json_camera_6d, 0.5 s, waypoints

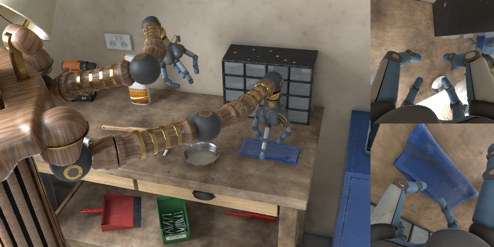R 365 67 1941, 8 81 58, -92 -16 36, 48, tips 0 -34 179, 146 0 157, 0 33 179, -146 0 158. L 6 -206 2044, 53 73 44, 80 -60 4, 84, tips 0 52 179, 52 0 179, 0 -52 179, -52 0 179. Camera 2151, -9 -81 -58
{"right": {"position": [0.365, 0.067, 1.941], "rotation": [-0.383, 0.558, -0.736, -0.920, -0.160, 0.357], "gripper": 0.048, "thumb": [0.000, -0.034, 0.179], "index": [0.146, 0.000, 0.157], "middle": [0.000, 0.033, 0.179], "ring": [-0.146, 0.000, 0.158]}, "left": {"position": [0.006, -0.206, 2.044], "rotation": [-0.296, -0.327, 0.898, 0.797, -0.602, 0.044], "gripper": 0.084, "thumb": [0.000, 0.052, 0.179], "index": [0.052, 0.000, 0.179], "middle": [0.000, -0.052, 0.179], "ring": [-0.052, 0.000, 0.179]}}

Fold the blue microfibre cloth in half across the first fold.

{"right": {"position": [0.367, 0.083, 1.952], "rotation": [-0.392, 0.554, -0.735, -0.916, -0.160, 0.368], "gripper": 0.048, "thumb": [0.000, -0.034, 0.179], "index": [0.146, 0.000, 0.157], "middle": [0.000, 0.033, 0.178], "ring": [-0.146, 0.000, 0.158]}, "left": {"position": [0.006, -0.206, 2.044], "rotation": [-0.296, -0.326, 0.898, 0.797, -0.603, 0.044], "gripper": 0.084, "thumb": [0.000, 0.052, 0.179], "index": [0.052, 0.000, 0.179], "middle": [0.000, -0.052, 0.179], "ring": [-0.052, 0.000, 0.179]}}
